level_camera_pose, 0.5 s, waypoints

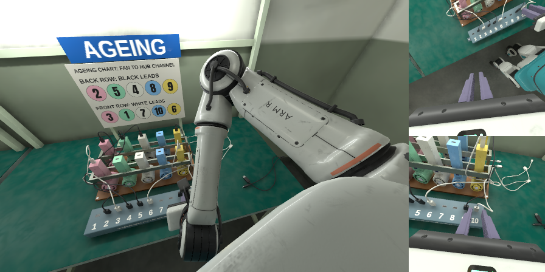R -52 494 224, -16 75 64, 97 0 24, 28. L -384 227 -13, 0 100 0, 100 0 -4, 14. Base. Head -31 42. Camera 567, 0 67 74, 100 0 0
R487623306484575564597500524028 L404557247500600500600500496014 B500500500 E500500

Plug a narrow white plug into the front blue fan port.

R494608302509583555599501483028
